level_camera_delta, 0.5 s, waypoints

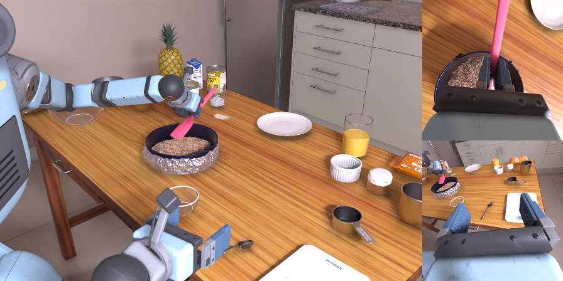R -34 454 563, 57 12 81, 82 -2 -57, 94. L -68 567 1293, 34 72 61, 87 0 -49, 13. Camera 1461, -1 46 89, 100 2 0

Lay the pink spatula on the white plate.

R500500500 L678500577487516509487
